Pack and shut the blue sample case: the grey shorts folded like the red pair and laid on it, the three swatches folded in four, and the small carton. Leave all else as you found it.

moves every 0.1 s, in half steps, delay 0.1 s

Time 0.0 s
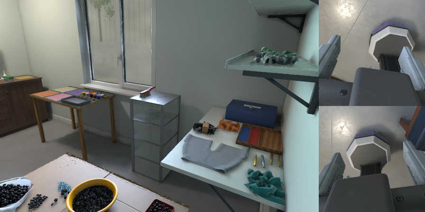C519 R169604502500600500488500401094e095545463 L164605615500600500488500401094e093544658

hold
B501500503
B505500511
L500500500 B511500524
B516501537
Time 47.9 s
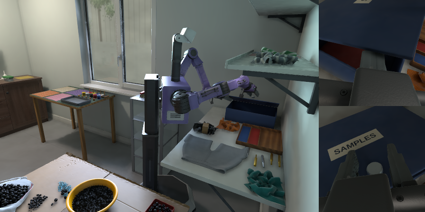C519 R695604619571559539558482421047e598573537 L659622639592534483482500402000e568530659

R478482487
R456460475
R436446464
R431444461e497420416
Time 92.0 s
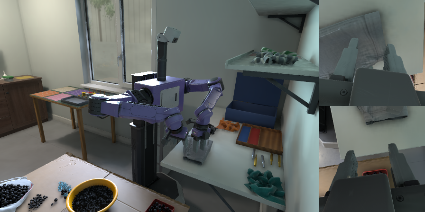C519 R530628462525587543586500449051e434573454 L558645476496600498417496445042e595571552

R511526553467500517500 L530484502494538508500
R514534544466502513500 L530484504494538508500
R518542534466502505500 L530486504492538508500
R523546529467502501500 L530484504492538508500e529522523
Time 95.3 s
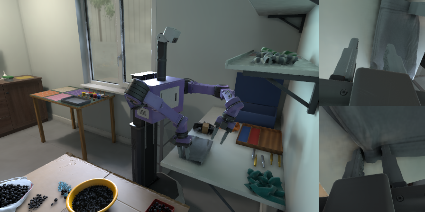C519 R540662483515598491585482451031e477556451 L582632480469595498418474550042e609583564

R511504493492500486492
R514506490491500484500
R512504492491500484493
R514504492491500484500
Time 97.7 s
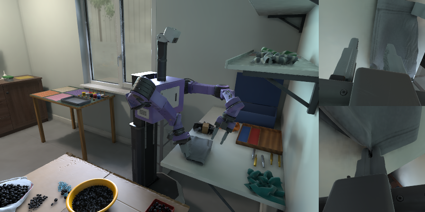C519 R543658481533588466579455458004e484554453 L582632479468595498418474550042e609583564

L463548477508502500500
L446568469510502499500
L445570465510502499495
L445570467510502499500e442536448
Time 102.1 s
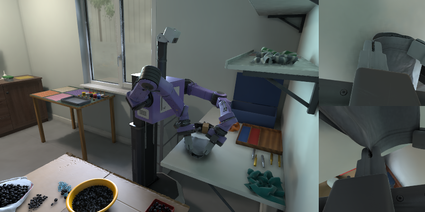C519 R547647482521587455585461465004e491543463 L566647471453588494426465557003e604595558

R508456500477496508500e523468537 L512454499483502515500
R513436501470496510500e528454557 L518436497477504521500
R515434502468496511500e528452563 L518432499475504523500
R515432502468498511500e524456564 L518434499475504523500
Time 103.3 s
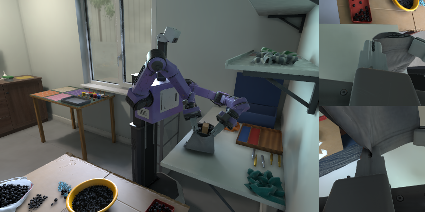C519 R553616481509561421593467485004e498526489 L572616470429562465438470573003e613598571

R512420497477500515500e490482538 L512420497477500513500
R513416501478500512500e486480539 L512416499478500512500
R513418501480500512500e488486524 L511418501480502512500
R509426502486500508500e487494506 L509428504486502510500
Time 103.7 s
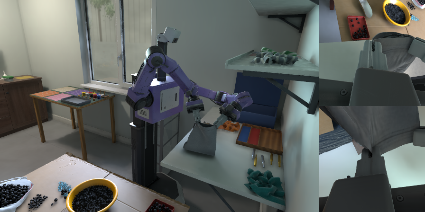C519 R555602480504549413596474489004e496522496 L574602469425550457440476577003e614598573

R507440502489500507500e486496495 L505440503491500507500
R502448501493500504500e487498489 L503448503495500504500
R502454501e490500486 L501452502494500502500
R501468502496500501500e492500488 L501468504
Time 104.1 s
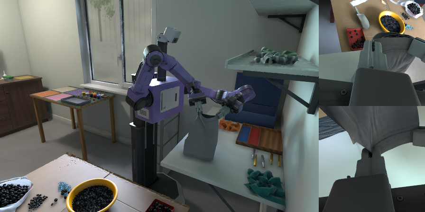C519 R556591481502543410597477491004e494521496 L575591470422543454442479578003e615595574

R501484502e498502492 L501484502
hold
hold
hold
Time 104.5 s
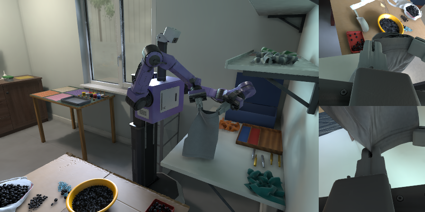C519 R556587481502541409597478492004e493521495 L576587470422542453442480579003e615594574

hold
hold
hold
hold
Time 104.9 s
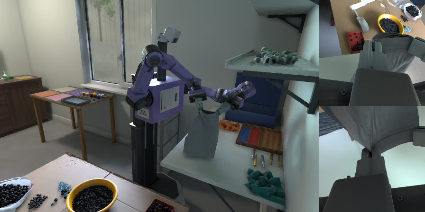C519 R556587481502541409597478492004e493521495 L576587470422542453442480579003e615594574

hold
hold
hold
hold
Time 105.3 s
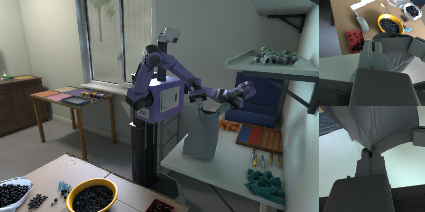C519 R556587481502541409597478492004e493521495 L576587470422542453442480579003e615594574

hold
hold
hold
hold
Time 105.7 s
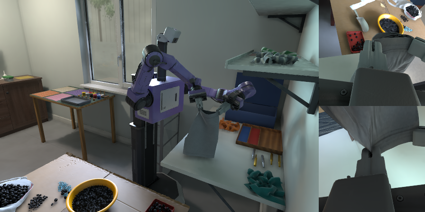C519 R556587481502541409597478492004e493521495 L576587470422542453442480579003e615594574

hold
hold
hold
hold
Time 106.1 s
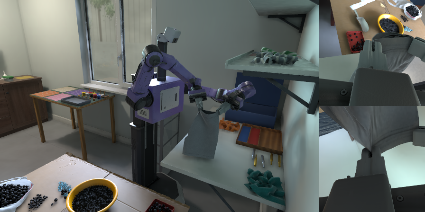C519 R556587481502541409597478492004e493521495 L576587470422542453442480579003e615594574

hold
hold
hold
hold
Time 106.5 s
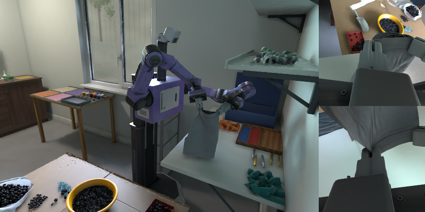C519 R556587481502541409597478492004e493521495 L576587470422542453442480579003e615594574

hold
hold
hold
hold
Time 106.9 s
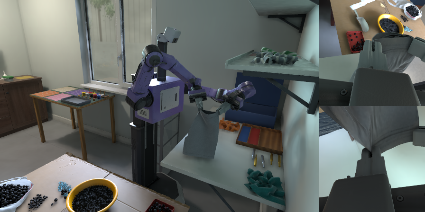C519 R556587481502541409597478492004e493521495 L576587470422542453442480579003e615594574

hold
hold
hold
hold
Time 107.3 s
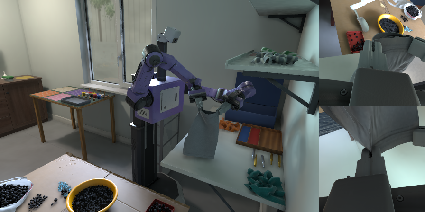C519 R556587481502541409597478492004e493521495 L576587470422542453442480579003e615594574

hold
hold
hold
hold
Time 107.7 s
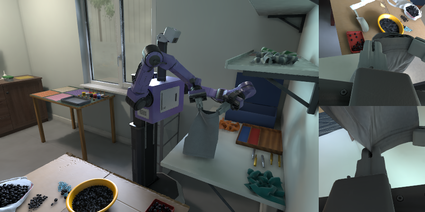C519 R556587481502541409597478492004e493521495 L576587470422542453442480579003e615594574

hold
hold
hold
Re504506484
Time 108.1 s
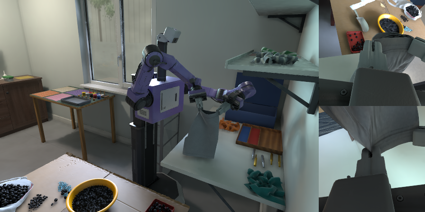C519 R556587481502541409597478492004e493521495 L576587470422542453442480579003e615594574

Re508514471
R501504502e514518467 L502502501
R507512511502500499500e520516482 L509512510502500499500
R514520521505500496500 L516520520504500499500
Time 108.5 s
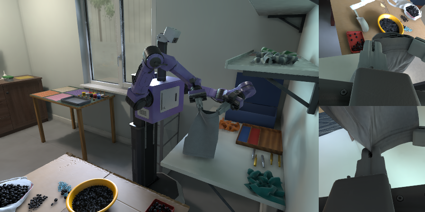C519 R556587481502541409597478492004e494523491 L576587470422542453442480579003e615594574

R521526530505500496500 L520526528505500496500
R523528531507500496500 L521528532507500496500
R523528529 L521528530507500496500
R523530529509500495500 L521532530509502495500
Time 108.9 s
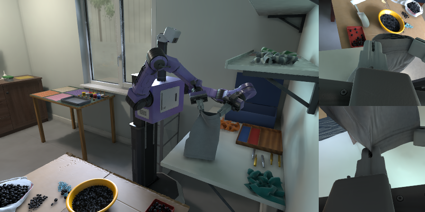C519 R559591486502544410597476491004e499525492 L579591474423545454441479578003e617595578

R527540536511498495500 L527542536511502493500e510512528
R533550545514498492500 L535552544514500492500
R539558550514498492500e550530507 L539558550516500491500
R539560551516500489500e553532510 L541558551514500492500
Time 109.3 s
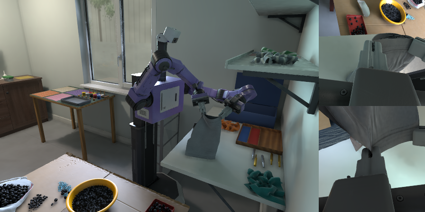C519 R564598492504549413596474490004e505528494 L583598480425550457441476577003e619597583

R537560552514500492500e552534515 L535560553512502492500
R533560553511500493500e550532524 L533560553511502493500
R531560554509500495500 L531560554511502493500
R531558554509500495500 L532558555509500495500
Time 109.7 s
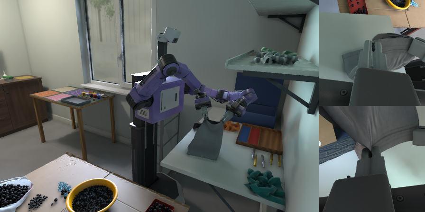C519 R571608501506556417594470487004e515533498 L590608490427557462439472575003e621599591

R530556550509498495500e546542516 L529556552509500495500
R527554546509498493500e547550504 L528554548507500496500
R525552545507498494500e546558495 L526552543507500496500
R521546540507500496500e542558495 L523546537507500496500
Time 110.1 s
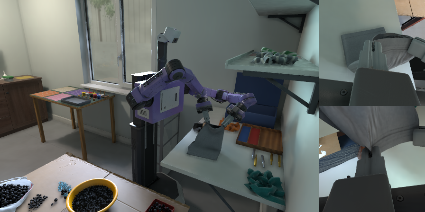C519 R576617509508560420594469486004e523541502 L595617498429560464439470573003e622601600

R516530527e526540495 L513530525
L508514512
hold
hold
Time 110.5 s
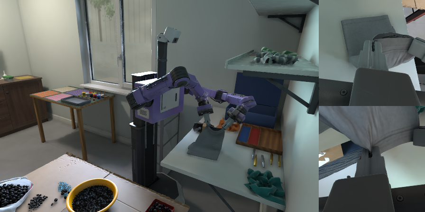C519 R579625516509562422593467484004e529548501 L599625504430563467438469572003e622602604

L498498499
R500500500
hold
hold
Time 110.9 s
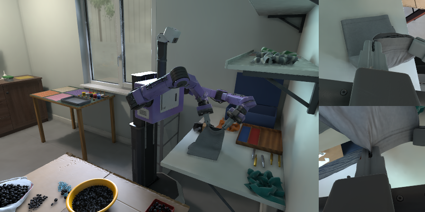C519 R579625515509562422593467485004e529548501 L598625504430563467438469572003e622602604

L498498501
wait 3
R491504484503498497500 L493504483503498497500
R484508465505496496500 L485508467505496496500
R476510451507494496500 L479510454507496496500e494504456
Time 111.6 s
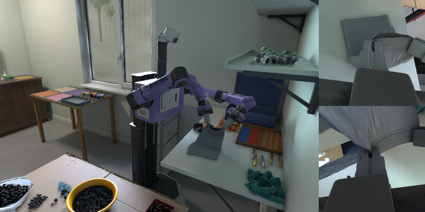C519 R579625515509562422593467485004e528548500 L598625504430563467438469572003e622602604

R475512447509494495500 L477512448507494496500
R474516445511494493500e467510420 L477516446511494493500
R474522443514496492500e460518409 L477522446514494492500
R473526439516496491500e453524405 L474526443516494491500
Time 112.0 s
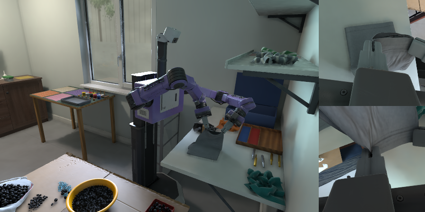C519 R575627506514566426592465486004e524548488 L594627495433567468435467568003e621602595

R472530437518496491500e447528405 L473528441518494491500
R473536441520494490500 L474534445522494488500
R477540446523494487500 L480540450523494485500
R478544450527494486500 L481546455527494486500
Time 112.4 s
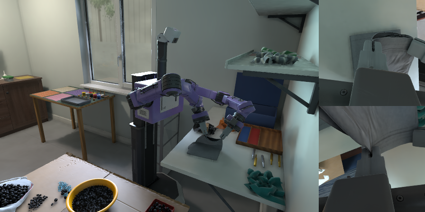C519 R571631496519572433591462485004e515553471 L591631486437573473431464563003e618600583

R481546453527494486500 L482546457527494486500
R482546459527494486500e417564423 L483546461527494486500
R484546465525494487500e417566434 L487546468525494487500
R486546471526494489500 L489546474525494487500
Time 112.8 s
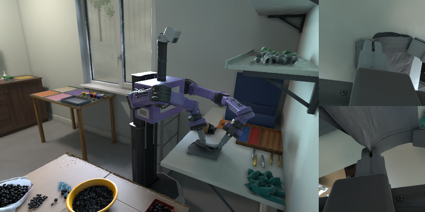C519 R567640487528581448588457481004e502563456 L587640477445582485426459553003e612597569

R489546474526494489500 L492546477524494489500
R492542479524496489500 L491544482522496490500
R494540485520498490500 L494540485520496490500
R495536489519500493500 L495536489518498491500
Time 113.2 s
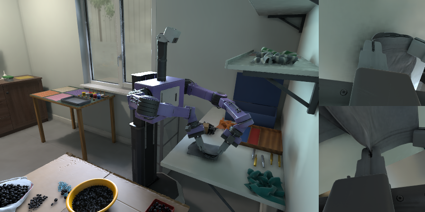C519 R565649482536586463586454477004e488573447 L585648473451587497421457544003e603596558

R495534491517500493500 L497534490518500491500
R498528492515500494500 L498528494513500494500
R499522496509500495500 L497520497509500495500
R499516498507500496500e484520496 L498516499505500496500
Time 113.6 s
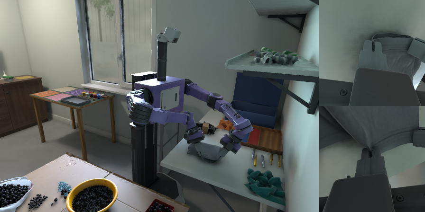C519 R564655480539588472584453472004e481578445 L584655471455589506419456539003e594596550

R500512500 L500514500505500496500
R500508500504500499500
R498504501502500499500
hold
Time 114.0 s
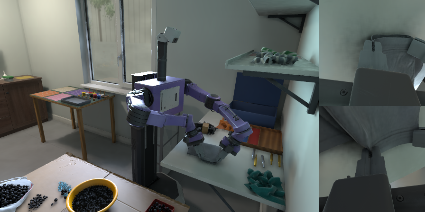C519 R564657479541588475583453471004e479581445 L584657471456589509418456538003e590597547

L501500502
hold
hold
R498500501500500500510 L501500498499500498510
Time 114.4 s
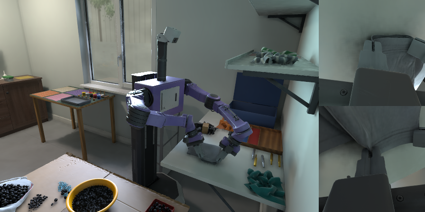C519 R564657479541588475583453471004e479581444 L584657471457590509418457538003e590597547

R494500502501500502513 L505500496499500496514
R493500504501500504500 L507500496498500494500
R491500505501500504508 L510500497496498493508
R491500505501500504500 L510502497496498493500
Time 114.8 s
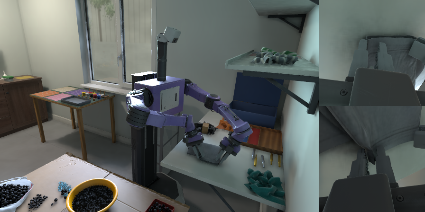C519 R563657480540588475584454471017e479581444 L585657470458590509418458538017e590597547

R491502505503502503500 L512502497496498493500
R485500506504502507500 L513500494495500489500
R479500508505502511500 L520498490493500483500e511500509
R474498511506500515500 L524498489492498479500e515496510
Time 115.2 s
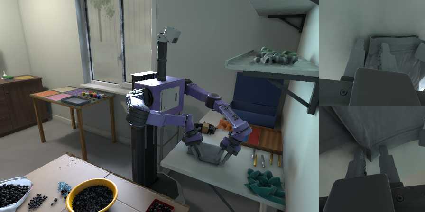C519 R561658481537590477585457469025e478580444 L587658470463593506415463538025e592596548

R474494511507502517500 L526494489492498479503
R478478510507502519500 L525478491493498481500
R482458509507502519504 L521458494493498483500
R484444511508502521500e501468504 L520444497493498483500
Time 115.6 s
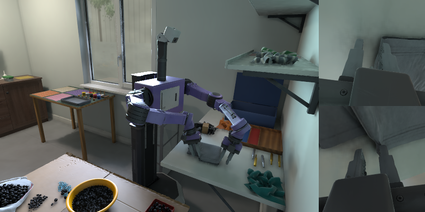C519 R557656482528594480588466467025e478578445 L591656468474597501411476539028e594595550

R483440507510502520512e495468505 L519440501493496483505
R480442481519506517500e463482500 L514448521496486487500
R478446450527510513512 L508460545501476489503
R473448426534514509500 L504468565504466491500
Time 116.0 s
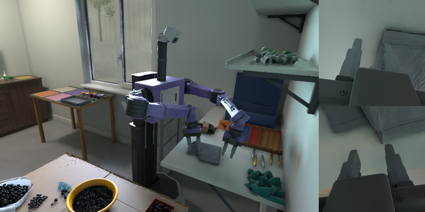C519 R554646483517598486591479464041e477572445 L595646468484599497408486537033e600588553

R472448421535514507513 L501470572506464490504
R472446421535514507500 L502468574506464492500e547458564
R475450426533512507500 L502468574506464492504e540464562
R484466448522508506500 L504470574506464492500
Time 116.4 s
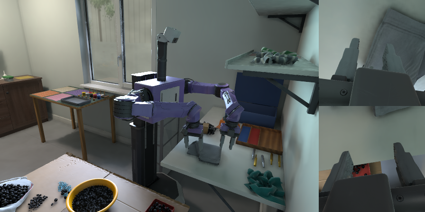C519 R549637470511599505588492453066e462573445 L595641480491600496402492517040e610581565

R493484473511504503500 L504470574506462492504
L504470574506462492500
L503470572506464492500
L501478549505476495500
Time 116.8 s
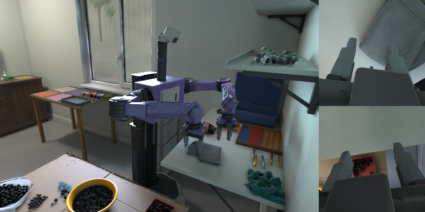C519 R547633463509598515587500450066e459573446 L596635493497600497400497494048e615573576

hold
R500500500
L500502500502500499500
hold
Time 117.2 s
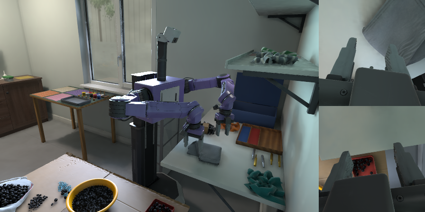C519 R547633463509598515587500450066e459573446 L596633499500600499401500483048e616569580

L499500502500498500503
L494506508499486502500
L487512514499474504503e506502513
L481518522498464507500e510506520
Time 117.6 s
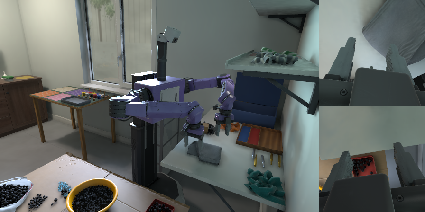C519 R547633463509598515587500450066e459573446 L595633499500600499402500481051e616569580

L479518522498460507500
L479520522498460507500
L479520522497460505504
L479520522497462505500
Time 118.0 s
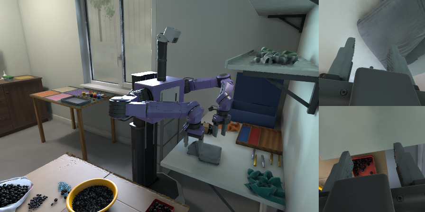C519 R547633463509598515587500450066e459573446 L592636503496600497409496459052e618569584

L479518522498460507503e509502525
L481518522496460507500
L481520522496460507500
L483528519495462505500
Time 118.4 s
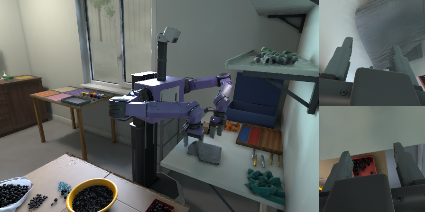C519 R547633463509598515587500450066e459573446 L589639506494600495420492441059e619569588

L484536517495464505500
L485542513495466505500
L487544512495466505500e508516512
L487544512495464504500e507518511
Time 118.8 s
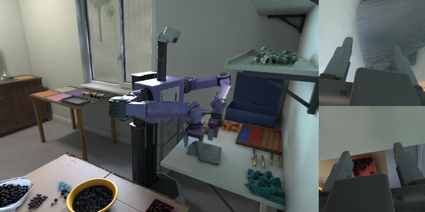C519 R547633463509598515587500450066e459573446 L585646510492599490438487422059e620569591

L487544514493466504500
L491552511495476504500
L495556505
L500548500500498500500
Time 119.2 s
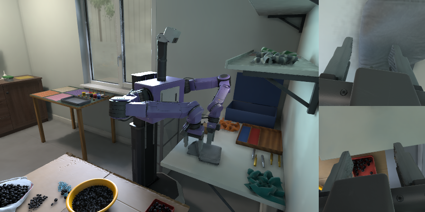C519 R547633463509598515587500450066e459573446 L583654512492598484455483412059e621572592

L499532498
L500518500
L498514501500500500491
L497510497498500501500
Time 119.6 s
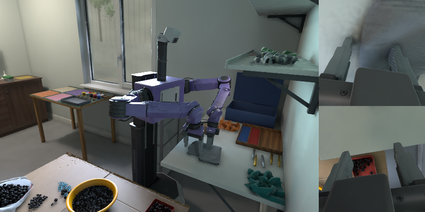C519 R547633463509598515587500450066e459573446 L583661512492598484456483412059e621575590

L495506491496500501489
L494504487493500504500
L494502487491500505490e505516509
L494502485489500505500
